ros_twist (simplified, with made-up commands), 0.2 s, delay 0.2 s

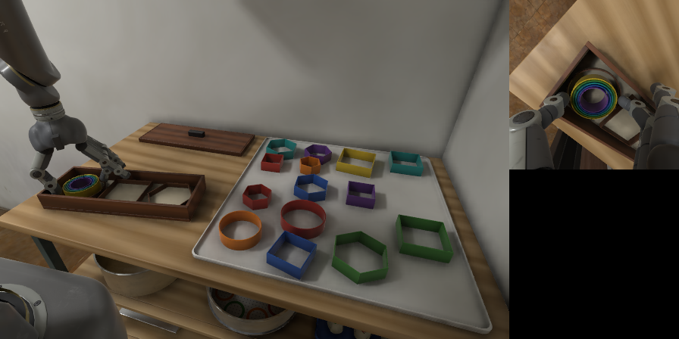R 497 315 48, 2 -2 -100, 68 -73 2, 87, tips 0 -57 176, 30 103 172, 0 54 178, -30 107 171. Base. Camera 15 -272 458, 82 21 -53, 24 -97 -2

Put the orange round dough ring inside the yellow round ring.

twist: {linear: {x: -0.001, y: -0.004, z: 0.063}, angular: {x: 0.00, y: 0.00, z: 0.00}}
gripper: {position: 0.091}
thumb: {thumb_x: 0.000, thumb_y: -0.016, thumb_z: 0.000}
index: {index_x: 0.000, index_y: 0.019, index_z: -0.016}
middle: {middle_x: 0.000, middle_y: 0.016, middle_z: 0.000}
ring: {ring_x: 0.000, ring_y: -0.005, ring_z: 0.002}
cmd_vel: {linear: {x: 0.000, y: 0.000}, angular: {z: 0.00}}
